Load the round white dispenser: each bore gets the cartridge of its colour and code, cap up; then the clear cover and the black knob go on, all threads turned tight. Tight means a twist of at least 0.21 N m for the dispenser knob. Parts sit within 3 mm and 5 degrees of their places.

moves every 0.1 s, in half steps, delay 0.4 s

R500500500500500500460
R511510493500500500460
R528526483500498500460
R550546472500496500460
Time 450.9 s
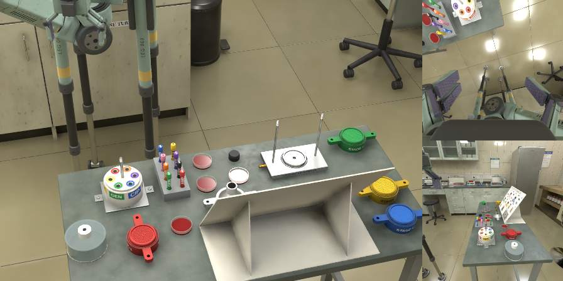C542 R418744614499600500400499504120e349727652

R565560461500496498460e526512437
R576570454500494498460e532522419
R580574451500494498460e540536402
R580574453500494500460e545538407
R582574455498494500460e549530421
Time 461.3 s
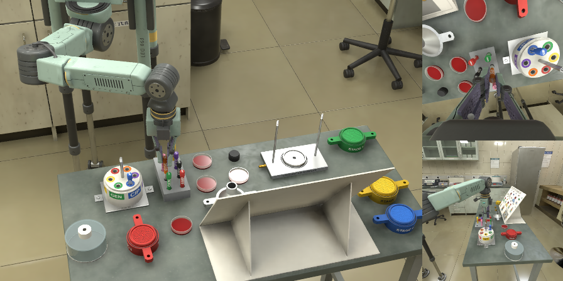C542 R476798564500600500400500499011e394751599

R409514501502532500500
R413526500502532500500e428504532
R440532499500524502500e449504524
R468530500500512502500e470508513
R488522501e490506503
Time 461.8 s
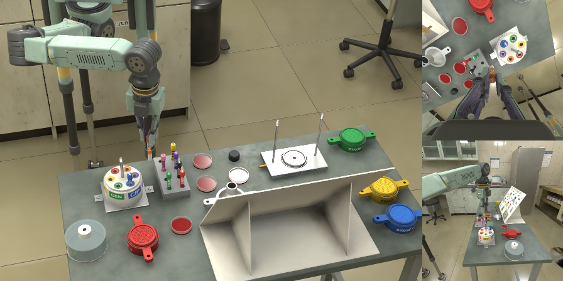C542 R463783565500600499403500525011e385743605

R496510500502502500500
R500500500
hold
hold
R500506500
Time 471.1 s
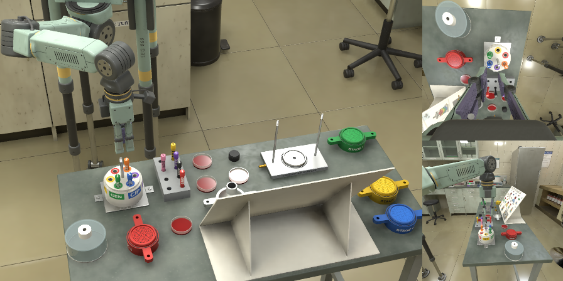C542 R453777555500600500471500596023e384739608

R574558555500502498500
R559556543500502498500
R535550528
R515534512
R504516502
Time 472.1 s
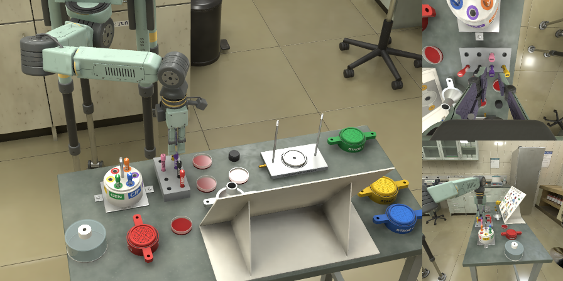C542 R482800576500600500473500596023e396747600

R502530498
R502532500
R500524500500500500487
R500514500
hold
hold
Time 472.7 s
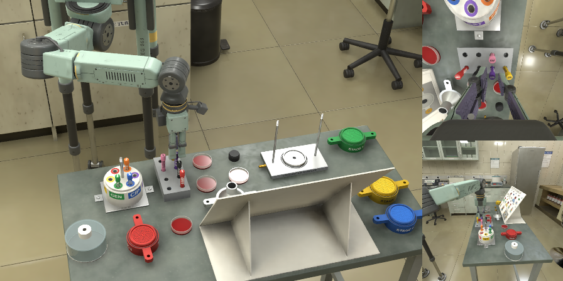C542 R483804576500600500473500596023e396749600

hold
hold
R500500500500500500497
hold
hold
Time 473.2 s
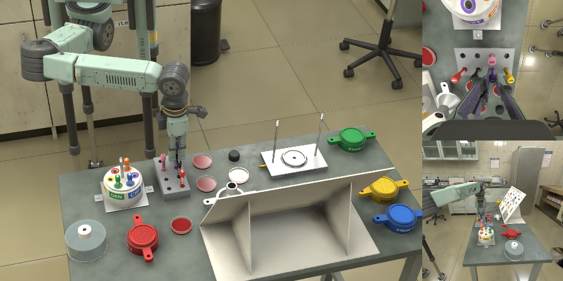C542 R483807576500600500473500596012e396750599

R500474500
R500444498500502500500
R496414498500510500500
R489402495500516500500
R472406483500520500500e493478511
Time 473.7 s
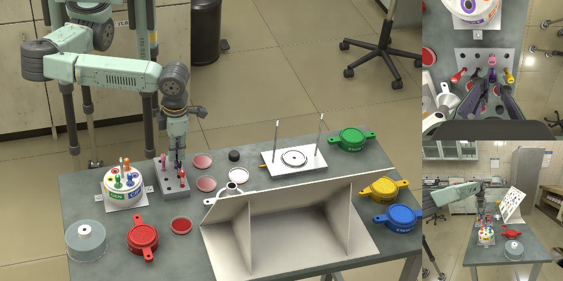C542 R483807576500600500473500596011e396750599

R453430470500522500500e481498506
R429466455500524500500e461506508
R413496448500524502500
R410516445500524502500
R417526450500522500500
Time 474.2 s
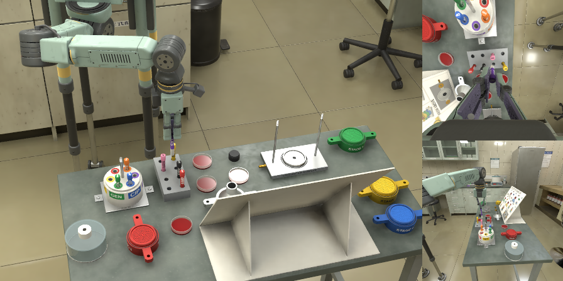C542 R479785574501600500485500599011e396742602

R440534465500518500500
R466534480500510500500
R491520493500504502500
R498508498
hold
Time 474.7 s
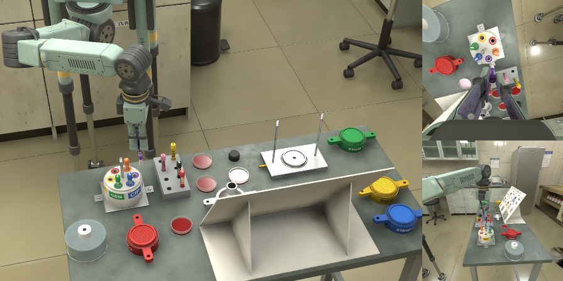C542 R458786561500600500505500600011e384745605

hold
R500506500
R500514500
R500524500
R500530500
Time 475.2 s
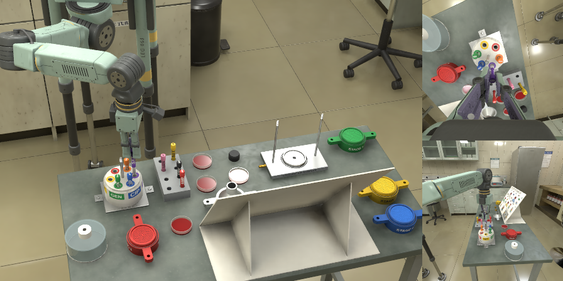C542 R456790559500600500509500600011e381747606

R500536500
R500540500
R500540500
R498532498
R498520498
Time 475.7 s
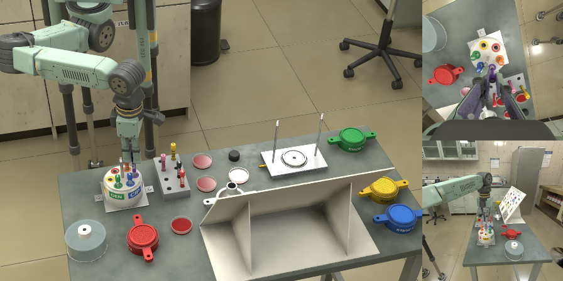C542 R456795559500600500508500600011e380749605

R500512500
hold
hold
hold
R500500500500500500506
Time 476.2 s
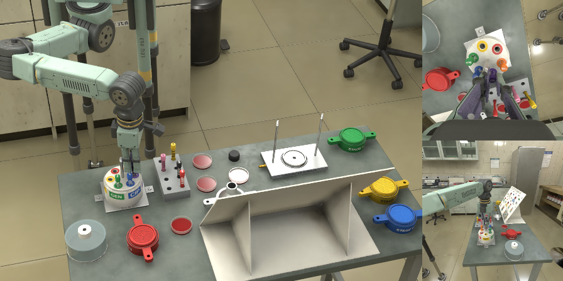C542 R456803559500600500508500600011e379753604

hold
hold
hold
R500488500
R500466500
R508448501500502500506
